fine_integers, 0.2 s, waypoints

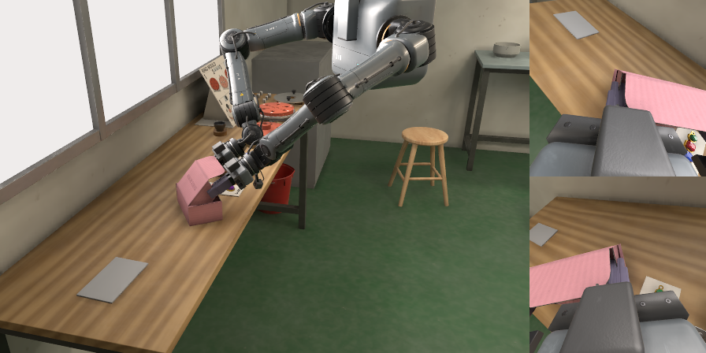R 575 -81 97, 87 -4 -48, -6 -100 -3, 1. L 578 70 97, 88 0 -48, 3 -100 4, 1. Base. Camera 916 1377 767, -33 -85 -42, -93 37 -1
57457,-8133,9669,26987,-1111,15956,92,57785,6955,9693,26813,684,15926,91,0,0,0

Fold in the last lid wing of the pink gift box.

57396,-8137,9441,26807,-1034,16310,0,57768,7041,9394,26612,491,16280,1990,0,0,-1
